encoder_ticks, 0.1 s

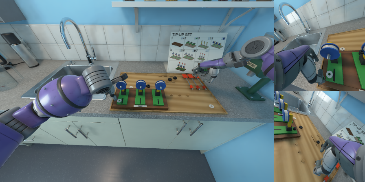R joints 108 65 -78 83 98 -60 -20, 579 -329 118, 0 0 -100, 82 57 0, 20, tips 17 23 106, 17 72 108, 6 44 74, -10 40 66. L joints 77 41 -55 125 30 -107 94, 497 141 66, 10 -16 -98, -84 -54 0, 19, tips 17 -23 107, 17 -71 108, 6 -43 74, -10 -40 66. Torso joints 445. Base. Head 2 44. Camera 163 3 423, 72 3 -69, 4 -100 0
3276,2783,1156,2993,3164,1366,1826,20,17,23,106,17,72,108,6,44,74,-10,40,66,2920,2511,1419,3469,2390,834,3121,19,17,-23,107,17,-71,108,6,-43,74,-10,-40,66,445,0,0,2048,2071,2548

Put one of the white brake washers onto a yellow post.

3275,2783,1155,2994,3164,1367,1826,21,17,23,106,16,72,108,6,44,74,-10,40,65,2942,2436,1353,3441,2352,742,3248,19,17,-23,107,17,-70,108,6,-43,74,-10,-40,66,446,0,0,2048,2071,2548
